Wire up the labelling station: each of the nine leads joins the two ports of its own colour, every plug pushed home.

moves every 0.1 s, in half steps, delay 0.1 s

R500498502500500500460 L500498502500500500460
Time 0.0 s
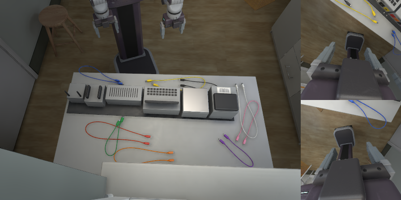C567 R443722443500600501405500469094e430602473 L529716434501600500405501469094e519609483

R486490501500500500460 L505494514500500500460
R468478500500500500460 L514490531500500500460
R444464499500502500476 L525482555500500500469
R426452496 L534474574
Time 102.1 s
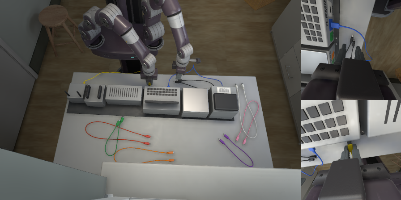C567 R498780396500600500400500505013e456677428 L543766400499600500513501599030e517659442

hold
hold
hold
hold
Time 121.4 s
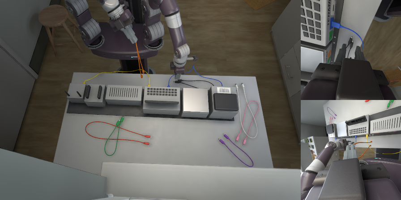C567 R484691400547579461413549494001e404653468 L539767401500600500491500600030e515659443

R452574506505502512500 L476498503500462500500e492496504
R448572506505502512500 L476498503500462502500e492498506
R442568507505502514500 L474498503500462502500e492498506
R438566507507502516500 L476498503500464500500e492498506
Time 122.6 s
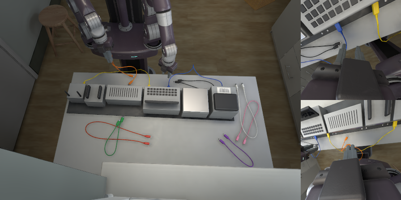C567 R444736404515596475401517503001e405653474 L523766402501600499417501556030e509656446

R428558505515500515500 L476500503500462502500
R430558505517500513500 L478498501500462502500
R430558503517502513500 L478498501502462500500
R432558505519502511500 L476498501502462500500
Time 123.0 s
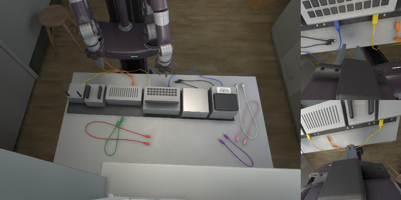C567 R428748405506599486400507505001e409653467 L519766402500600499405500530030e508655447

R434560505516500509500 L476500501500462502500
R436562503514500507500 L476500503500462502500
R440562501510500506500 L476498503500464500500
R442562501506500504500 L476498503500464500500
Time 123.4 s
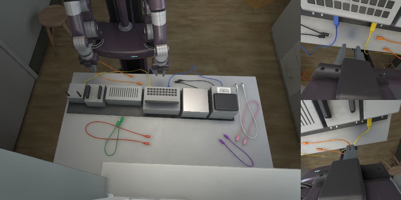C567 R416760406501600497400502505001e411653457 L514766403500600500400500505030e507655447

R450554500504500502500 L478498503500462500500
R460542500 L478498503500462500500
R470530497e491516474 L476498503500462502500
R480520499 L476498503500462502500
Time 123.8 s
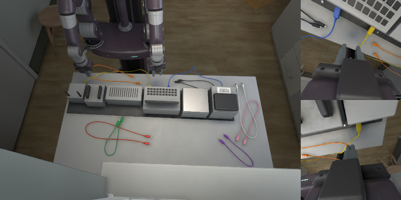C567 R405772407501600501400501505001e408657443 L508766403501600500403501474030e506655449

R490508500 L478498503500462500500
L478498503500464500500
L478500503500464502500
L478498501500462502500
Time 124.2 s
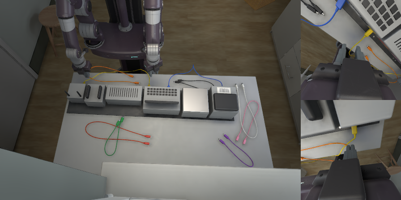C567 R403774407500600500400500505001e408658443 L503766404501600500414501448030e505656450

L476498501500462500500
R500500500 L476498503500462500500
L476498503500462500500
L478498503500462500500
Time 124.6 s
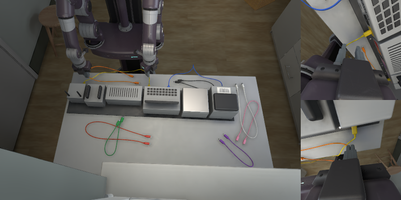C567 R403774407500600500400500505001e408658443 L498766404501600500433501426030e504656450

L478500503500462502500
L478500503500464502500
L478498501500464500500
L478498501500464500500
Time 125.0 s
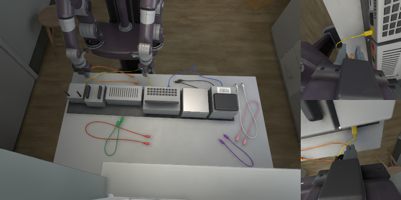C567 R403774407500600500400500505001e408658443 L493766405501600500456500410030e503656449

L480498503500468502500
L484498503500474502500
L490500502500484500500
hold
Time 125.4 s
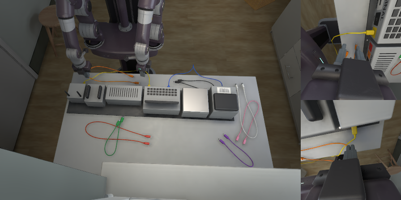C567 R403774407500600500400500505001e408658443 L489765405500600500477500403030e502656449

hold
hold
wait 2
R502498500 L502498500
hold
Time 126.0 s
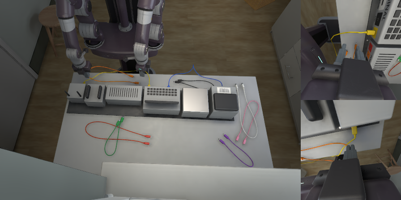C567 R403774407500600500400500505001e408658443 L489766405500600500477500403030e502656449

hold
hold
R500500500 L486500507500502500500
L471502511500506500500
L453502518500508500500
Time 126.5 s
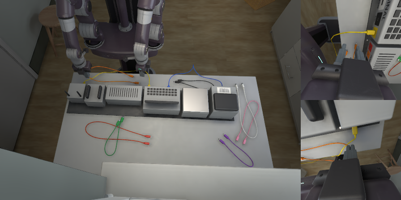C567 R403774406500600500400500505001e408658443 L488765405500600500477500403030e502656449

L439502523500510500500
L435502525500512502500
L439502523500512502500
L451502516500508502500
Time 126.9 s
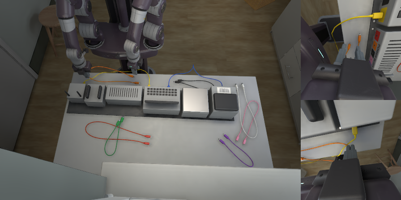C567 R403774406500600500400500505001e408658442 L475766410501600500469500405030e498656449

L467502512500504502500
L484500507
L496498504502502502500
L500498502
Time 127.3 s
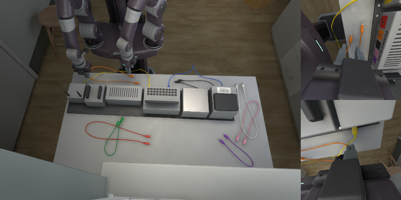C567 R403774406500600500400500505001e408658442 L469767412501600500466500406030e497657448

L500500500500500500500
hold
hold
L500516502500500500494
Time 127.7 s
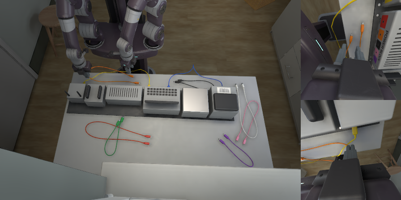C567 R403774406500600500400500505001e408658442 L468767412501600500466500406030e497657448

L498534502500498500500
L498550500
L498560500500496500500
L498556500
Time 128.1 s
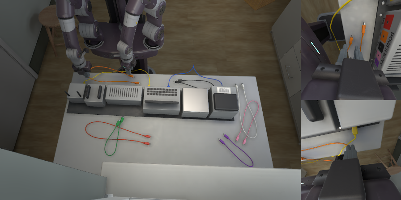C567 R403774406500600500400500505001e408658442 L468775412501600501467501406024e491660440

L498544500
L500534502
L502528502
L502516500
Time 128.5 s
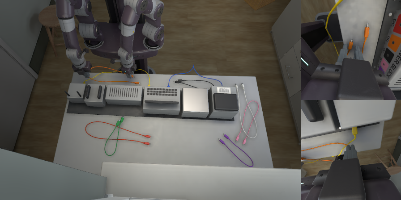C567 R403774406500600500400500505001e408658442 L468785412501600501468501405024e485664434

L500506500498500502487
L500504500
L502508502e492502490
L502512502e489506486
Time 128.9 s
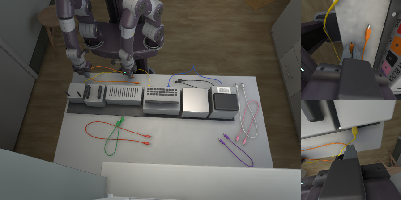C567 R403774406500600500400500505001e408657442 L468787412500600500468500405012e485665433

L500514500500500500497e489508488
Le494508492
L500512500500500500494
L500512500500500500494
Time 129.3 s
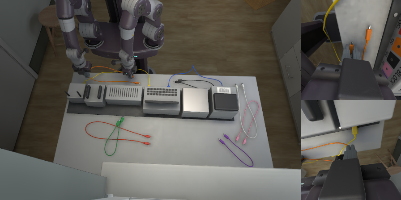C567 R403774407500600500400500505001e408657442 L468788412500600500468500405011e484665432

L500512500500500500495
hold
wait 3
L504492500
L510470500
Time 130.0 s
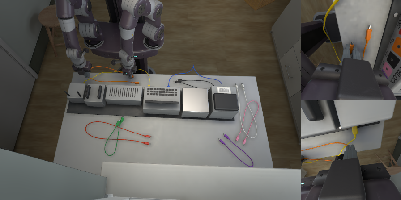C567 R403775406500600500400500505001e408658442 L468787412500600500468500405010e484665433

L526444495500502500500
R504494502 L546432494502504500500
R510480502 L564434489502506498500
R516466501500498500529 L575444486500506498500
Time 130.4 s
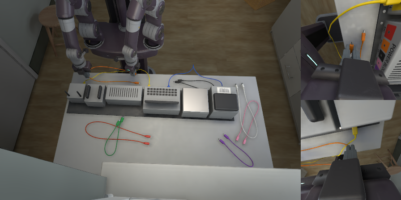C567 R404774406500600500400500505001e408657442 L475776411499600500466500406010e493660440

R532468500500486500500 L585460484500506498500
R548480498500472500500 L591476482500506498500
R556490495500464500500 L595486479500506496500
R558496495500464500500 L597490479500506496500
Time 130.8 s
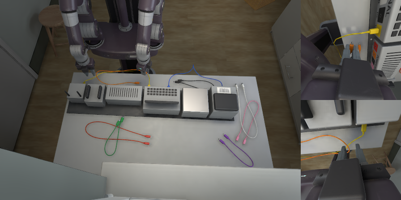C567 R411768406500600500400500492030e411655448 L493769407499600500462500408010e502656448

R560498495500464498500 L597490479500506498500
R560500495500464498500 L595488481500506498500
R560500495500462498500 L595488481500508496500
R558498495500462498500 L595488479
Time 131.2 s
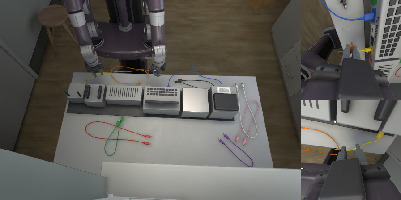C567 R424768405499600500406500465030e414656447 L513767402499600500458500409010e507656447

R558498497500464498500 L593490480500506496500
R558498495500464500500 L587490482500506498500
R560500495500464500500 L567492487500506498500
R558500495500462498500 L548494492
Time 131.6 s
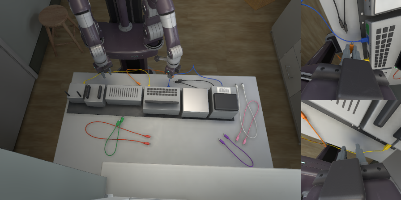C567 R436767404499600500419499441030e418656445 L532765398499600500454500411010e512657442

R556498497500462498500 L524494497
R556498497502464498500 L506496500
R558500497500464498500
R558500495500464498500
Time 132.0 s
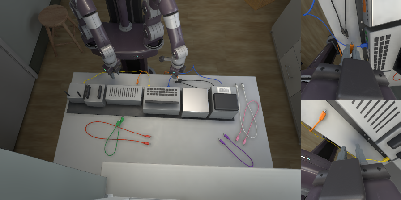C567 R450767403499600500440500420030e425658441 L537764397500600500453500412010e514657441

R558498495500464498500
R558498497500464498500
R556500497500464498500
R556500497500464498500
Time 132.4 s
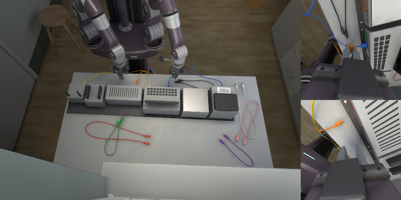C567 R461767402499600500461500408030e429659439 L537764397500600500453500412010e514657441

R556498497500464498500
R554498497500464500500
R544498496500470500500
R534498498500478498500
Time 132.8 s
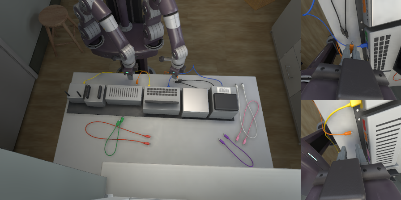C567 R474767400499600500489500401030e438663436 L537764397500600500453500412010e514657441

R518500499
hold
hold
R496498502500500500500
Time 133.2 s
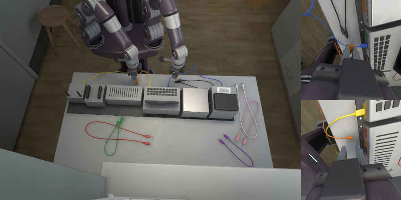C567 R477767400500600500493500400030e439663436 L537764397500600500453500412010e514657441

hold
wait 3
R496498502 L496498502
hold
hold
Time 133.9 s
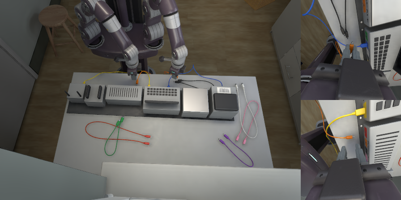C567 R476767400500600500493500400030e439663436 L537764397500600500453500412010e514657441

hold
R498500502500512500500
R500500502500526500500
R500498504500534500500
R500498504500536498500
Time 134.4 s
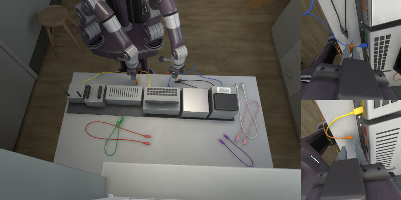C567 R476767401499600500484500401030e439663436 L537764397500600500453500412010e514657441

R500498502500538498500
R500498502500538500500
R500500502500536500500
R500500504500536500500
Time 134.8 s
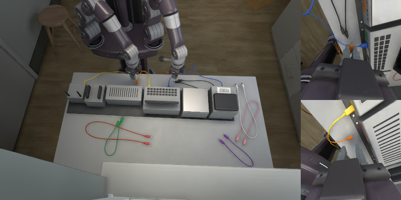C567 R477767401500600500454500411030e439663436 L537764397500600500453500412010e514657441

R500498504500538500500
R500498502500538500500
R500498502500536500500
R500498504500536500500
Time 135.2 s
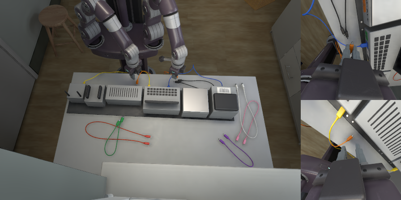C567 R477767401500600500431500427030e439663436 L537764397500600500453500412010e514657441

R500498504500536498500
R500500502500536498500
R500500502500536500500
R500498504500538500500
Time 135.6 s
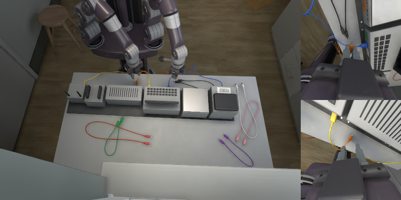C567 R478767402500600500414500449030e439663436 L537764397500600500453500412010e514657441

R500498504500536500500
R500498502500536500500
R500498502500536500500
R500498502500536498500
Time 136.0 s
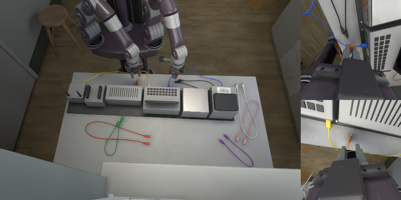C567 R478767402500600500404500471030e439663437 L537764397500600500453500412010e514657441

R500498504500536498500
R500498504500536500500
R500500502500534500500
R500500502500528500500
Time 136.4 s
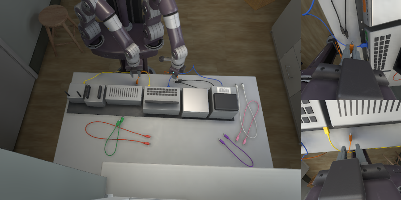C567 R478767402500600500400500498030e439663437 L537764397500600500453500412010e514657441

R498498502500516500500
R498498502500506500500
hold
hold
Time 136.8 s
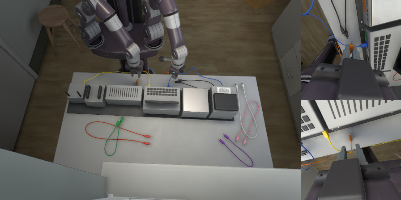C567 R479767402500600500401500512030e439663437 L537764397500600500453500412010e514657441

R498516500500498500494
R498534500
R498550500500496500500 L498498500
R498560500
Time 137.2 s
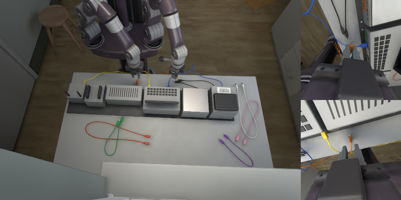C567 R479772402500600500401500511024e442666434 L537764397500600500453500412010e514657441

R498556500500496498500
R498546500
R498534502
R498526502
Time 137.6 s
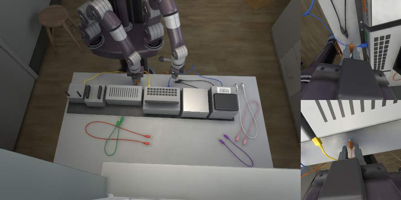C567 R479784402500600501400500508024e447671430 L537764397500600500453500412010e514657441

R498514502
R498506502498500500487
R498506502
R498510500
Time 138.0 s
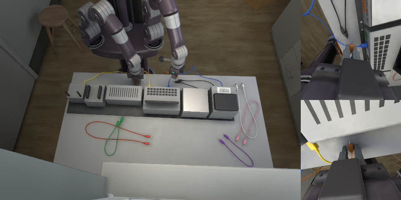C567 R479787402500600500400500508012e448673429 L537764397500600500453500412010e514657441

R498512500
R498512502
R498510502
R498510502500500500494
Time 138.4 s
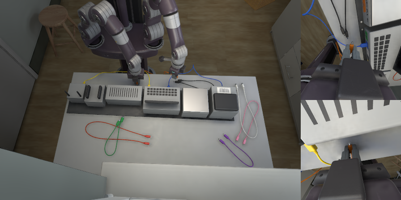C567 R479788402500600500400500508012e449674429 L536764397500600500453500412010e514657441

R498510502500500500494
R498510502500500498494
hold
hold
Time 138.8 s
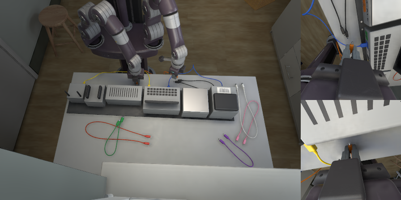C567 R479788402500600500400500508011e449674429 L536764397500600500453500412010e514657441

hold
R498490502 L508500500500512500500
R496466502 L518502499500524500500
R496434500500498500500 L522502501500532500500
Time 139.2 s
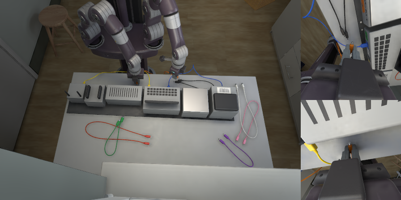C567 R478785402501600500400501508011e447672430 L539765397500600500445500416010e515657440

R492420498 L522502501498534498500
R478434491500496500500 L524502501498534498500
R465462484 L524502499500536498500
R471500477500498502500 L526504499500536498500
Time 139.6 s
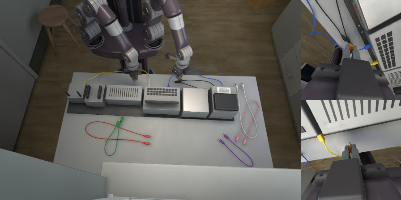C567 R475773401501600500400501506011e441666434 L543765397500600500428500431010e517658439

R483528477500498502500 L526504499500536500500
R493536480 L526504499500534500500
R495532486 L524504501500534498500
R498518492 L524502501500536498500
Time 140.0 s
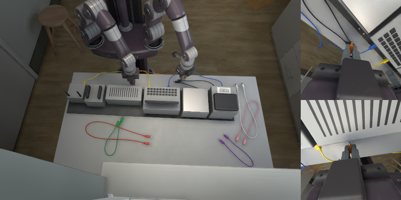C567 R472779396500600501400500505011e441669429 L550767396500600500411500455010e521659436

L524502501500536500500
L524504501500534500500
L524504501498534498500
L524502501500536498500
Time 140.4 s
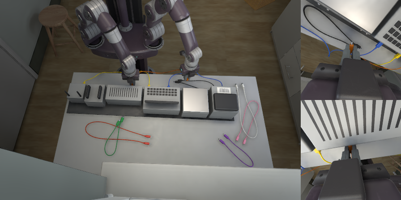C567 R472780395500600500400500505011e442669429 L556768396500600500402500480010e525661435

L524502499500534498500
L522502499500530500500
L518502501500526500500
L510500502
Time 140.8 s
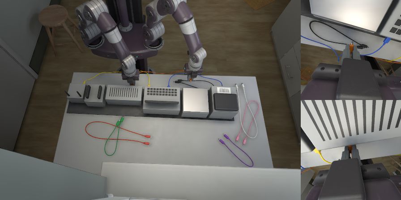C567 R472780395500600500400500505011e442669429 L561769396500600500400500504010e528662433

L502500502500504498500
L498498502
hold
hold
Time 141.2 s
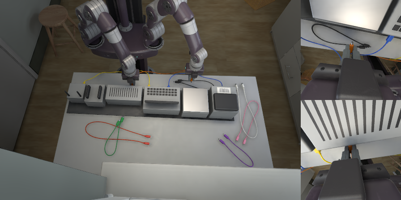C567 R472780395500600500400500505011e442669429 L561769396500600500400500505010e528662433

R498500496
R497500488
R499498486
R499498488
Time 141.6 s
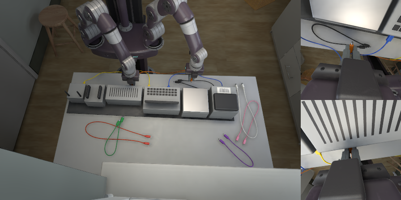C567 R472780393500600500400500505011e442670427 L561769396500600500400500505010e528662433

R498498490
R497498488
R497498486
R497498480
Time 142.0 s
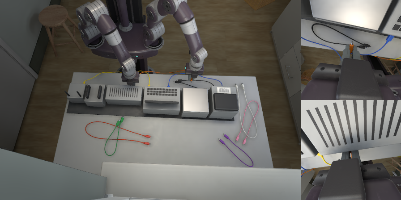C567 R472780392500600501400500505011e442671426 L561769396500600500400500505010e528662433

hold
hold
L496498496500500500500
hold
hold
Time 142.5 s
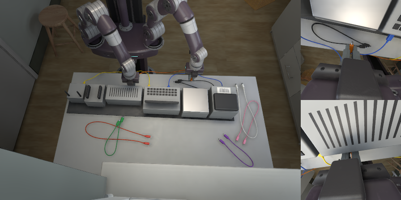C567 R472780391500600502400500505011e442671425 L561769396500600500400500505010e528662433

R495498482 L498500498
R495498478
hold
hold
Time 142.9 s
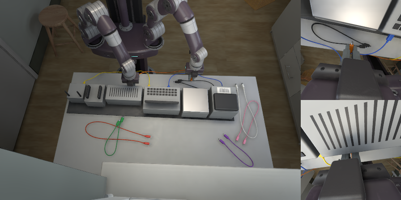C567 R472780390500600502400500505011e442671425 L561769396500600500400500505010e528662433

hold
R495498482
hold
R495498480
hold
